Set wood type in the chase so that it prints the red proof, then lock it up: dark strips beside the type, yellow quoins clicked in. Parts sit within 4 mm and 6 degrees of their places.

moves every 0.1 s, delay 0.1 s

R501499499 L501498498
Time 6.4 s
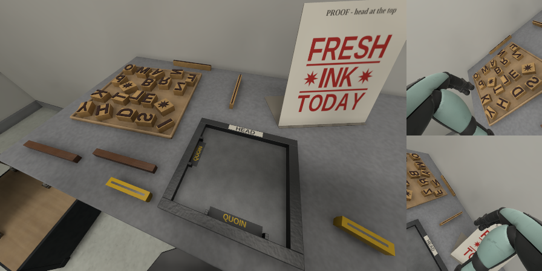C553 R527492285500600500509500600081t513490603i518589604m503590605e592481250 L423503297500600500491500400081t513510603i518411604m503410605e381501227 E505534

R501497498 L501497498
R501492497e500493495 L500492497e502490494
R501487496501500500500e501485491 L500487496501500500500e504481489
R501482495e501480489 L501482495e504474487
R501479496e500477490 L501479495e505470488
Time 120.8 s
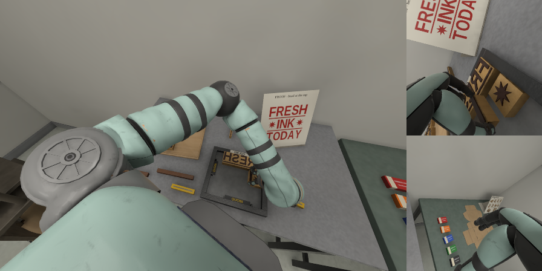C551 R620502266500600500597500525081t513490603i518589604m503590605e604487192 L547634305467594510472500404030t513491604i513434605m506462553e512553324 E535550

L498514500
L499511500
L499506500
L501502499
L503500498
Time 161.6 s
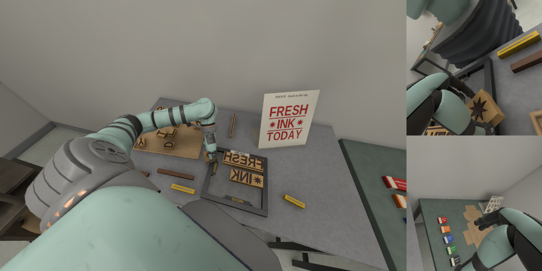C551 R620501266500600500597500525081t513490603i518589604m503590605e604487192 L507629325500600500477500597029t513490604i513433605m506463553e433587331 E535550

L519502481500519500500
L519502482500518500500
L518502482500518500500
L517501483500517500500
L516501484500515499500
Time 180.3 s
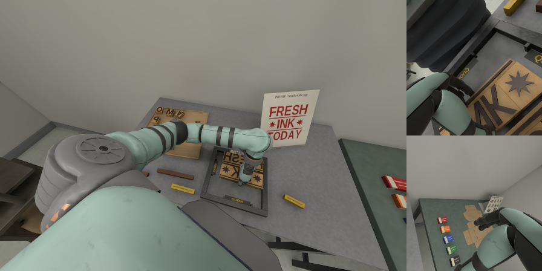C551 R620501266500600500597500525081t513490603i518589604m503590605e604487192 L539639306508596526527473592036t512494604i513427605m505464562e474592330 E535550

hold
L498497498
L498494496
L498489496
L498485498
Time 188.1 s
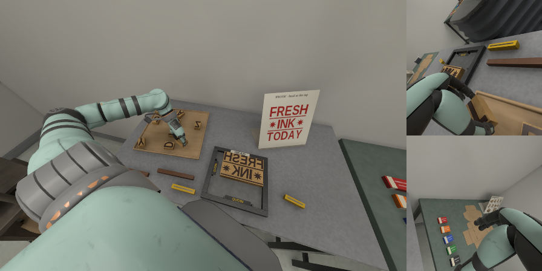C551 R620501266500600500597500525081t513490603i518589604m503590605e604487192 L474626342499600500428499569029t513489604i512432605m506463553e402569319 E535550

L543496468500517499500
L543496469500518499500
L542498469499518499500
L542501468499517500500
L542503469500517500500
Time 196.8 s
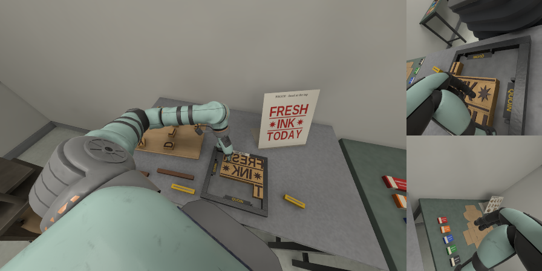C552 R620501266500600500597500525081t513490603i518589604m503590605e604487192 L518627326490599513437483576037t512495604i512427605m505463562e438584335 E535550

L477497523499482499500
L476497523500481499500
L476497523500481499500
L477497523499482499500
L477497523500482499500
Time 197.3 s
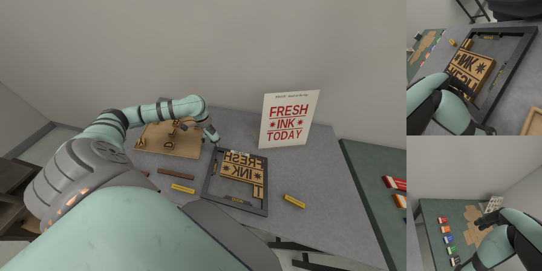C552 R620501266500600500597500525081t513490603i518589604m503590605e604487192 L505626340488599507414486549037t512495604i512427605m505463562e422580331 E535550

L476497523500481499500
L476498523500481499500
L476498523500482499500
L477499523500482499500
L477500522500482499500e486495490
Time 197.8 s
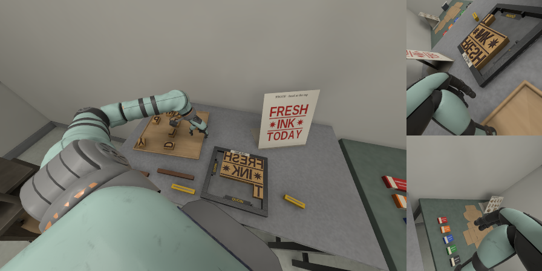C552 R620501266500600500597500525081t513490603i518589604m503590605e604487192 L492626353489599502402489516037t512495604i512427605m505463562e411574326 E535550

L476500522501481499500e487496490
L477501522501481499500
L476501523501482499500
L476501523501482499500
L477501523501481499500
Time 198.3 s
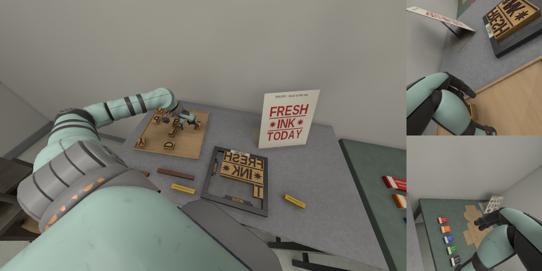C552 R620501266500600500597500525081t513490603i518589604m503590605e604487192 L480627366491600498402491481037t512495604i512427605m505463562e403570320 E535550

L477501522501481499500
L476501522501482500500
L476500523501482500500
L477500523501481499500
L477501522501481499500
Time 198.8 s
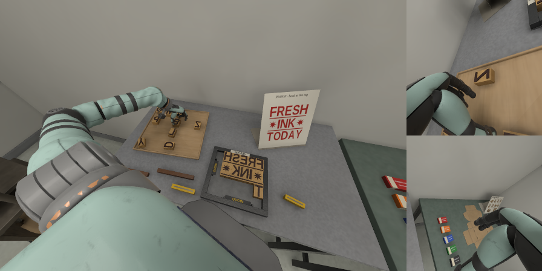C552 R620501266500600500597500525081t513490603i518589604m503590605e604487192 L467628379494600496415493448037t512495604i512427605m505463562e400568318 E535550

L477501522501481499500
L476501522502481500500
L476501522502482500500
L477501522501482500500
L477500522502481500500
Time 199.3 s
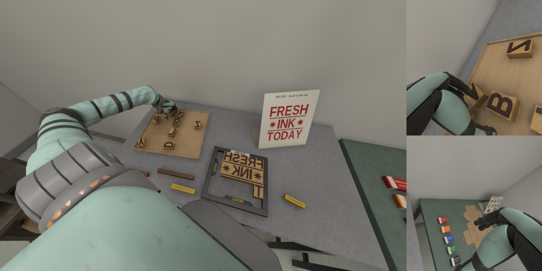C552 R620501266500600500597500525081t513490603i518589604m503590605e604487192 L454629392497600496439495421037t512495604i512427605m505463562e400567318 E535550

L477500522502481500500
L477500522502481500500
L477500523502481500500
L478500523502482500500
L479501521502482500500
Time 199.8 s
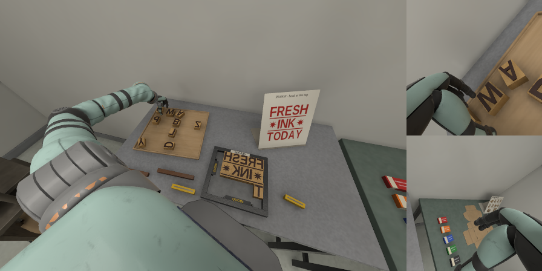C552 R620501266500600500597500525081t513490603i518589604m503590605e604487192 L441631406499600498471498404037t512495604i512427605m505463562e403569320 E535550

L479501520502483501500
L483500516501486501500
L489499510501491500500
L494498505501495501500
hold
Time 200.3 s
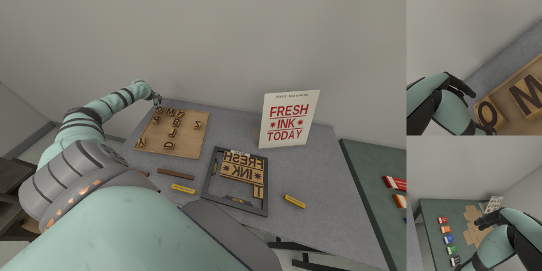C552 R620501266500600500597500525081t513490603i518589604m503590605e604487192 L431632415500600499498499400037t512495604i512427605m505463562e408572324 E535550

hold
hold
hold
hold
L502498498
hold
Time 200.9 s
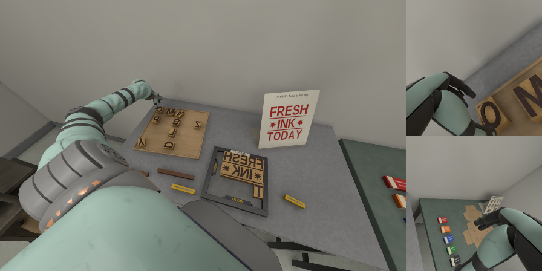C552 R620501266500600500597500525081t513490603i518589604m503590605e604487192 L430632416499600500500500400037t512495604i512427605m505463562e408572324 E535550

hold
hold
L499504499500500499500
L498511499
L499513499
L500512499501500500500
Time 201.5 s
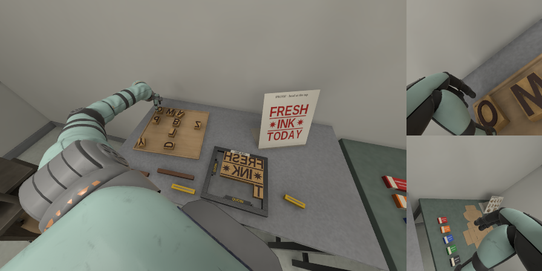C552 R620501266500600500597500525081t513490603i518589604m503590605e604487192 L430634416500600500500500400037t512495604i512427605m505463562e409574324 E535550

L500508498
L500505498
hold
hold
hold
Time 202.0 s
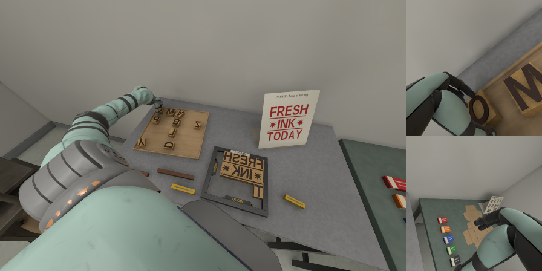C552 R620501266500600500597500525081t513490603i518589604m503590605e604487192 L430639416500600500500500400037t512495604i512427605m505463562e411577324 E535550

Lt500495500i500505500
hold
Lt500495500i500505500
Lt500496500i500505500
Lt501495500i501506500
Lt501489499i502511499m500500498
Lt501483498i502516498m500500497
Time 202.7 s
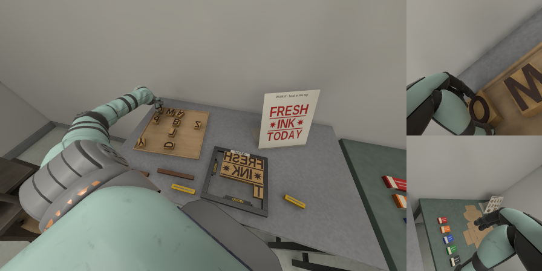C552 R620501266500600500597500525081t513490603i518589604m503590605e604487192 L430639416500600500500500400031t513491604i513432605m505463562e411577324 E535550

hold
L500496499t501482498i501518497m500500497
L500492499
L501486498m500500497
L501479498
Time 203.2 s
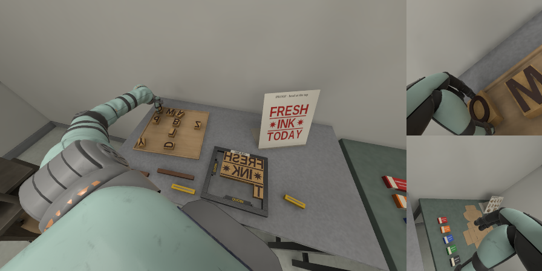C552 R620501266500600500597500525081t513490603i518589604m503590605e604487192 L430638416500600500500500400029t513490605i513433605m506463558e410576324 E535550

L503475496500503500500
L507478491500506500500m500500498
L512483485500510500500
L517490480500515500500
L520495476500518499500m500499498
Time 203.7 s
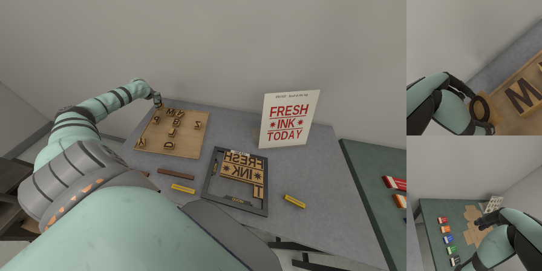C552 R620501266500600500597500525081t513490603i518589604m503590605e604487192 L434628412500600500488500401029t513490605i513433605m506463555e405569322 E535550

L521496475499519499500
L522496474499519500500
L523497474500519500500
L522497475500519499500e494500493
L522497474500519499500
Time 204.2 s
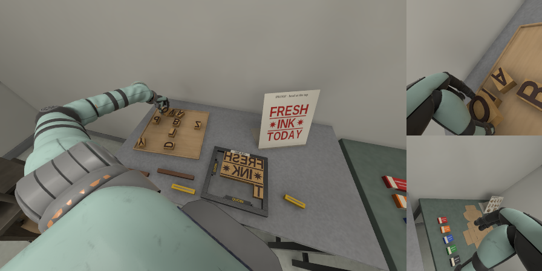C552 R620501266500600500597500525081t513490603i518589604m503590605e604487192 L446627399500600500454500411030t513490605i513433605m506462553e399566317 E535550

L522497474500519499500
L522497474499519500500
L522496475499519500500
L522497475500519499500
L522497475500519499500
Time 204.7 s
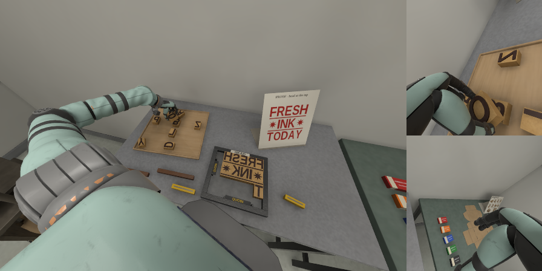C551 R620501266500600500597500525081t513490603i518589604m503590605e605487192 L457626387500600500428500430030t513490605i513433605m506462553e397565315 E535550

L522496474500519500500
L522496474500519500500
L522497474499519500500
L522497475499519500500
L521496475500519499500
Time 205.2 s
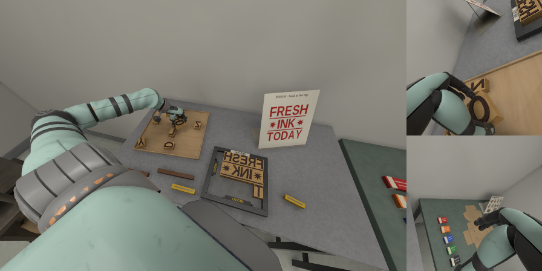C551 R620501266500600500597500525081t513490603i518589604m503590605e604487192 L470625372500600500407500464030t513490605i513433605m506462553e397567315 E535550

L522497475500519499500
L522497475499519500500
L521496475499519500500
L521497474500519500500
L522498474500519500500
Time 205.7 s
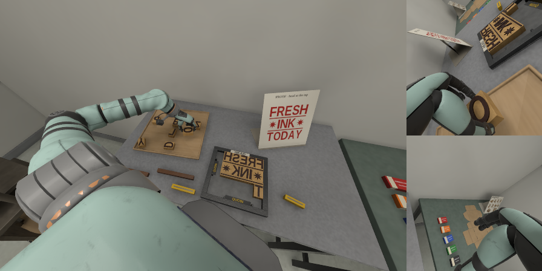C552 R620501266500600500597500525081t513490603i518589604m503590605e604487192 L482625358500600500400500500030t513490605i513433605m506462553e400570317 E535550

L522498475500519500500
L522499475500518500500
L521500475499518500500
L521501474499519500500
L522501474500519499500
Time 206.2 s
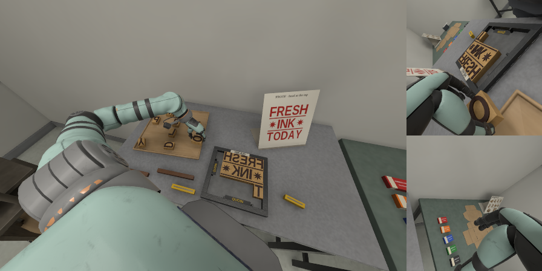C551 R620501266500600500597500525081t513490603i518589604m503590605e604487192 L493625346500600500405500531030t513490605i513433605m506462553e408575322 E535550

L522501475500519499500
L521501475500519500500e523515509
L521501475500518500500
L521501475499518500500
L521501475499519500500
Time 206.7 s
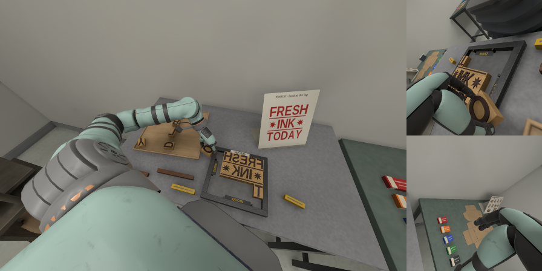C552 R620501266500600500597500525081t513490603i518589604m503590605e604487192 L506627331500600500425500566030t513490605i513433605m506462553e419582328 E535550

L521501475500519500500
L522501475500519500500
L521501475500518500500
L521501475500518499500
L521501475500519499500
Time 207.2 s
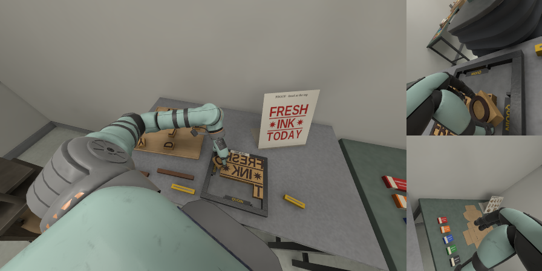C552 R620501266500600500597500525081t513490603i518589604m503590605e604487192 L518628318499600500453500588030t513490605i513433605m506462553e436587333 E535550

L521501475500519500500
L521501475500518500500
L521501475500518500500e538506498
L521501475500519500500e539506496
L521501475500519500500
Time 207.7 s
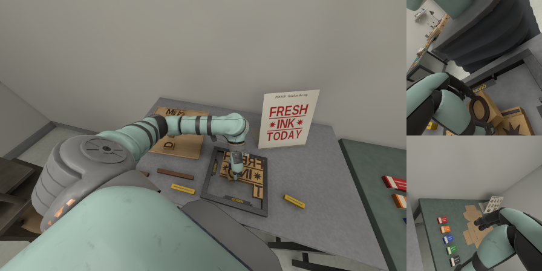C551 R620501266500600500597500525081t513490603i518589604m503590605e604487192 L530630304499600500488500599030t513490605i513433605m506462553e456590334 E535550

L521501475500518499500
L520500476500518499500
L518501478500517500500
L515500482500513500500
L509500488500509499500
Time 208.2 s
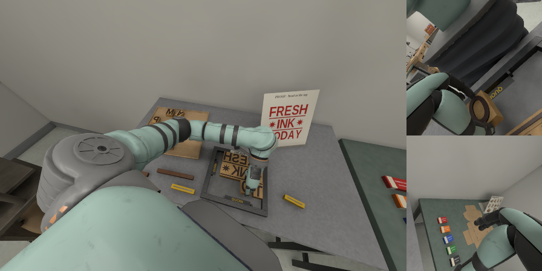C551 R620501266500600500597500525081t513490603i518589604m503590605e604487192 L540631292499600500519500598030t513490605i513433605m506462553e477590331 E535550

L504499493500505499500
hold
hold
hold
hold
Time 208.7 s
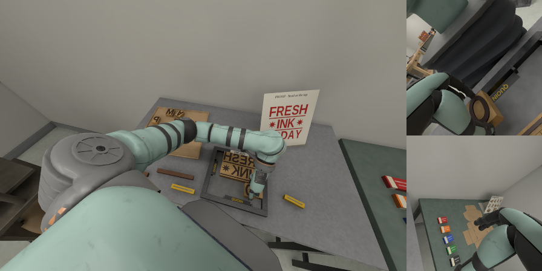C551 R620501266500600500597500525081t513490603i518589604m503590605e604487192 L543631289500600500528500596030t513490605i513433605m506462553e483589329 E535550

hold
hold
L498499500
hold
L498499500
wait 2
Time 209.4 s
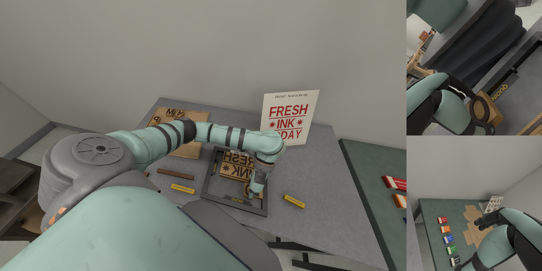C551 R620501266500600500597500525081t513490603i518589604m503590605e604487192 L543632289500600500528500596030t513490605i513433605m506462553e482590329 E535550

L499505499500501500500
L498511499
L498514499
L499514500
L499511500
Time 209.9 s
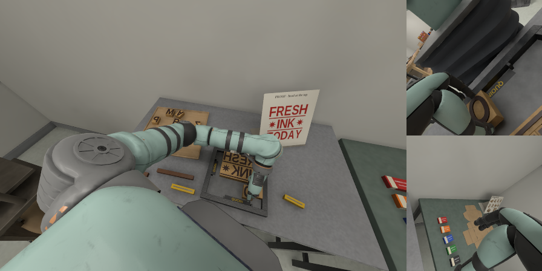C551 R620501266500600500597500525081t513490603i518589604m503590605e604487192 L542637289499600500529500596030t513490605i513433605m506462553e482592327 E535550

L499506500
L501502499
L502500498
L501499499
hold
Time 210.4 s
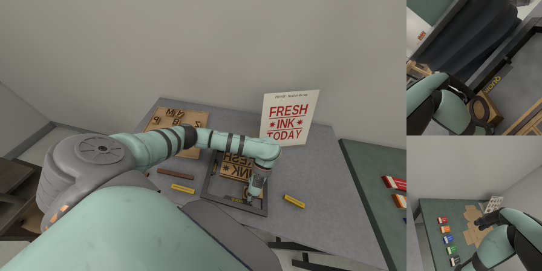C551 R620501266500600500597500525081t513490603i518589604m503590605e604487192 L543640289500600500529500596030t513490605i513433605m506462553e483594325 E535550

hold
Lt500487498i501513498
Lt500495500i500504500
Lt500501500i500499500
Lt500501500i500499500
L499499499t500502500i500499500
Lt500502500i500498500
Lt500504500i500496500m500500501
Lt500503500m500501505
L499498500501500499500t500501500m500502506
L499497499506500498500m500501506
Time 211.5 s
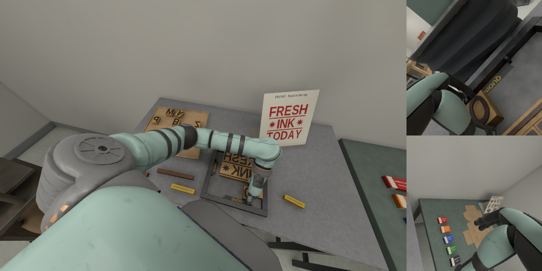C551 R620501266500600500597500525081t513490603i518589604m503590605e604487192 L543640289500600500529500596037t513495605i512428605m506463554e483594325 E535550

L498496499512500496500m500500505
L498495498514500495500e500499501
L498494499513500496500
L500496504508500498500
L502498509
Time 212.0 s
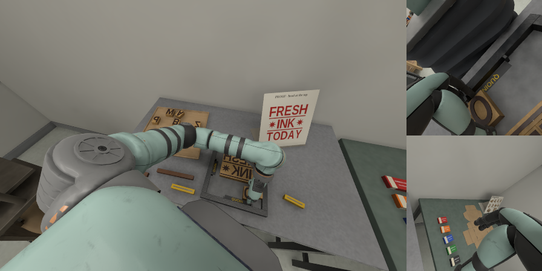C551 R620501266500600500597500525081t513490603i518589604m503590605e604487192 L543638289506598519528480594037t513495605i512427605m506463562e483593326 E535550

L502499511
L502499510
L500499506
L499498502
L498496498
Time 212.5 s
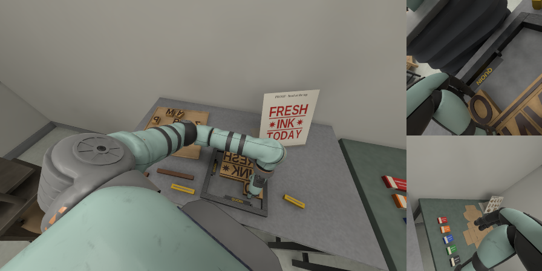C551 R620501266500600500597500525081t513490603i518589604m503590605e604487192 L545638294506597521528478593037t513495605i512427605m506463562e483591327 E535550

L498494496i501501500
L498489497
L498486498
L499490499
hold
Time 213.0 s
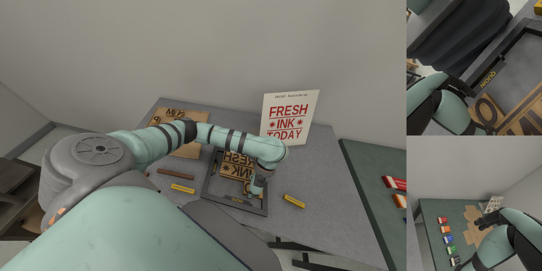C551 R620501266500600500597500525081t513490603i518589604m503590605e604487192 L545635293506597522528477593037t513495605i513427605m506463562e483589329 E535550

L499498500
hold
L498498500t500498500i500503500
L497496501t500496500i500505500
L494493503t500496500
L484491509499499500500t500496500i500504500
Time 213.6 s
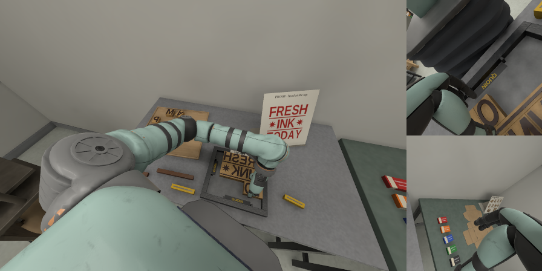C551 R620501266500600500597500525081t513490603i518589604m503590605e604487192 L544633293506597522528478593034t513493605i513430605m506463562e483588330 E535550

L473490515498499500500t500496500e473496512
L463491522497499501500i500505500e462496514
L456493526497498501500t500499500i499500500e454494514
L453494528497497501500t500499500e450492512
L453494529497498502500i500498500e449490508
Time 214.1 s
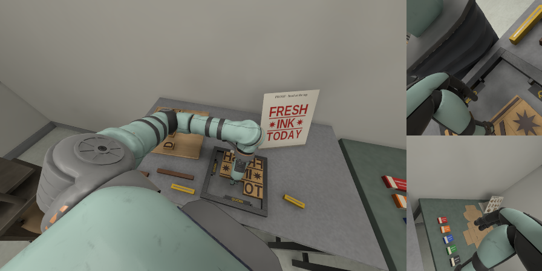C551 R620501266500600500597500525081t513490603i518589604m503590605e604487192 L526628304506598518525481595027t513488605i513435605m506463562e466585336 E535550

L453495528497498502500
L453495528497498502500
L453496528497498501500
L453498529497498501500
L454501529497498502500
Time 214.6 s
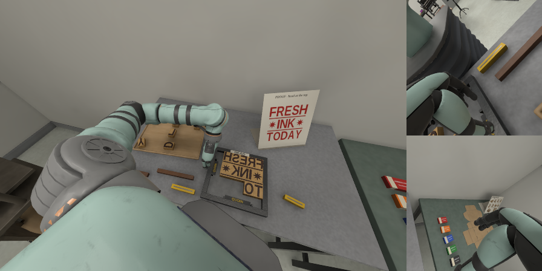C551 R620501266500600500597500525081t513490603i518589604m503590605e604487192 L501626320504599512522488597027t513488605i513433605m506463562e438578338 E535550

L454504528497497502500e463486490
L454505528497497501500e466488488
L454505528497498501500e470487488
L454504527497498501500e476487489
L454504527497498501500
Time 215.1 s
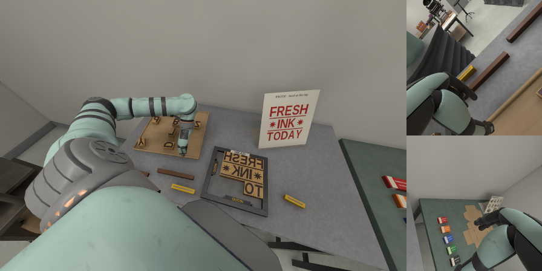C552 R620501266500600500597500525081t513490603i518589604m503590605e604487192 L476629336502600505517495598027t513488605i513433605m506463562e418570332 E535550

L457505526498498501500
L462504523498499501500
L472502516498499501500
L483501509
L492500504
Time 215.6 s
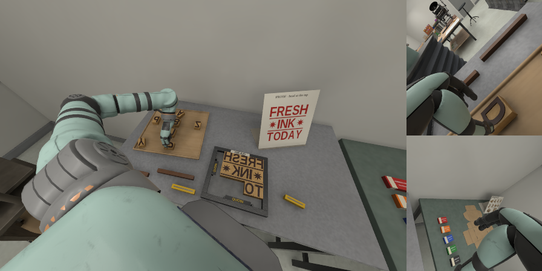C552 R620501266500600500597500525081t513490603i518589604m503590605e604487192 L456632348501600500514500599027t513488605i513433605m506463562e410564328 E535550

hold
hold
hold
hold
hold
L501498498
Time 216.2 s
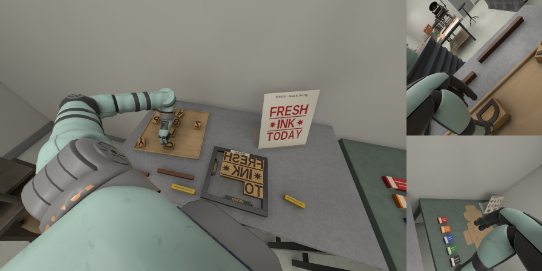C552 R620501266500600500597500525081t513490603i518589604m503590605e604487192 L455632349501600500514500599027t513488605i513433605m506463562e409564328 E535550

L502498498
hold
hold
hold
L500506499500499501500
L499513499
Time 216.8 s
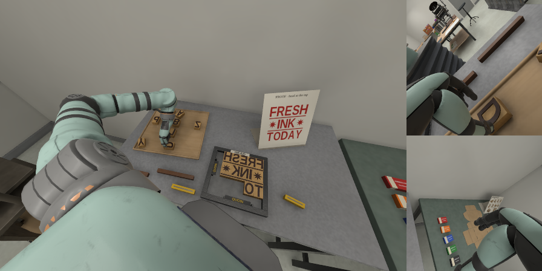C552 R620501266500600500597500525081t513490603i518589604m503590605e604487192 L455632348501600500514500599027t513488605i513433605m506463562e409564328 E535550

L500514498
L500512498
L500509499
L500505499
L499502499
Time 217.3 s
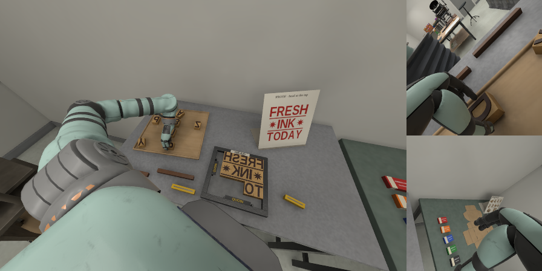C552 R620501266500600500597500525081t513490603i518589604m503590605e604487192 L455639348500600500513500599027t513488605i513433605m506463562e411569327 E535550

hold
hold
hold
Lt500495500i500505500
hold
Lt500495500i500505500
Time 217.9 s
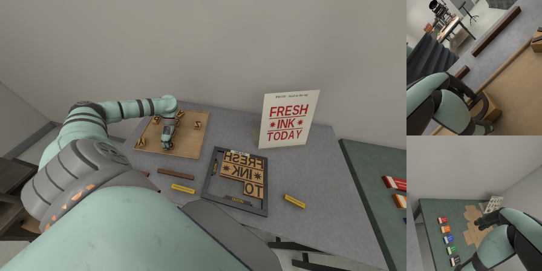C552 R620501266500600500597500525081t513490603i518589604m503590605e604487192 L455640348500600500513500599024t513486605i513436606m506463562e411570327 E535550

Lt500499500
Lt500495499i501506499
Lt500488498i501512498m500500498
Lt501483496i502516496m500500497
hold
L500496499t501483496i502517496m500500497
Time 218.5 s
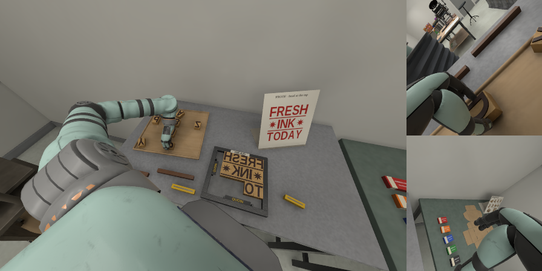C552 R620501266500600500597500525081t513490603i518589604m503590605e604487192 L455640348500600500513500599020t513483604i513439605m506463560e411570327 E535550

L500492499
L501486498m500500497
L501479498
L505476495500497500500
L511478491500494500500t502483496m500500498
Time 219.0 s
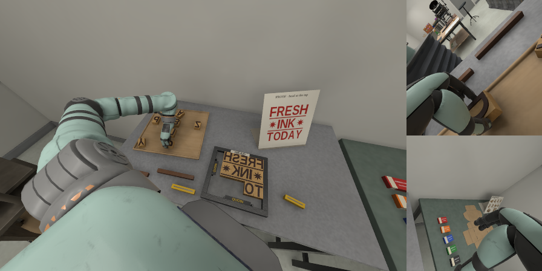C552 R620501266500600500597500525081t513490603i518589604m503590605e604487192 L455634348500600500513500599019t513483604i513439605m506463556e410566328 E535550

L520484486500489500500
L528490480499485500500
L533494476499482500500m500499498
L536496475500481499500
L536496474500481499500
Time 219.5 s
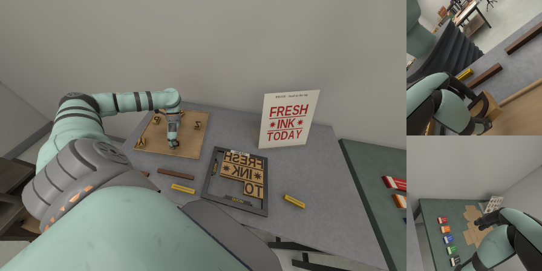C552 R620501266500600500597500525081t513490603i518589604m503590605e604487192 L467627340499600500491500600019t513483604i513439605m506463554e409563328 E535550

L536496474500480499500
L536496475500480499500
L537496474500480499500e507516500
L537498474500481499500e509519500
L536500475500481499500
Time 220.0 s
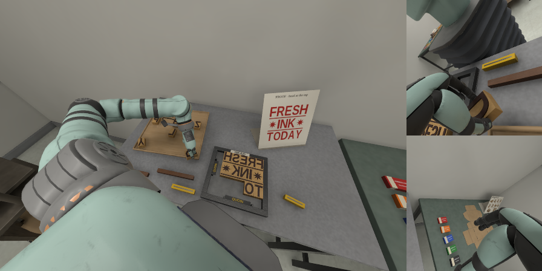C551 R620501266500600500597500525081t513490603i518589604m503590605e604487192 L487626326499600501455499589020t513483604i513439605m506462553e412569328 E535550

L536501475500480499500
L536503474500480499500
L537504474500480499500
L537504474500480499500
L537505474500481499500e525531496
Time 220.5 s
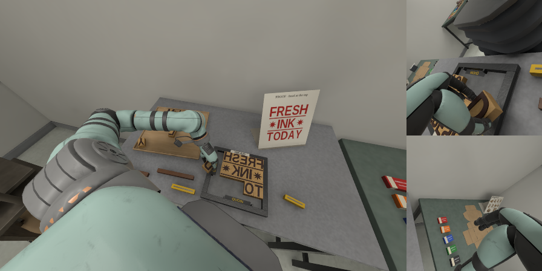C551 R620501266500600500597500525081t513490603i518589604m503590605e604487192 L505627314499600500429499570020t513483604i513439605m506462553e420580329 E535550

L537505474500481499500e528533493
L535504475500481499500e530532491
L533504477501482499500
L527503481501485499500
L518501487500490499500
